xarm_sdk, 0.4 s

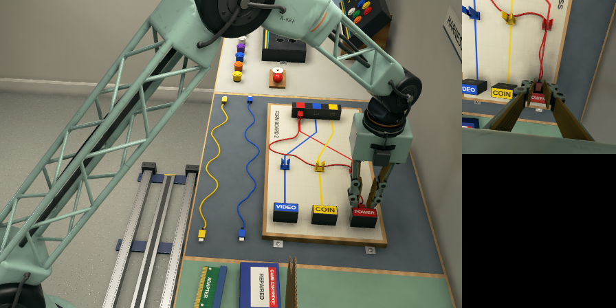R 445 -711 60, 0 0 -100, 0 -100 0, 26. Base. Camera -483 -445 978, 76 5 -65, 8 -100 1
arm.set_servo_cartesian([444.7, -710.7, 60.5, -179.8, 0.0, -0.2])
arm.set_gripper_position(124)
base.move(0.0, 0.0, 0.0)

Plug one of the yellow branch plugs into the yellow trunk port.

arm.set_servo_cartesian([460.1, -700.9, 93.2, -179.8, 0.0, -0.2])
base.move(0.1, 0.0, 0.0)
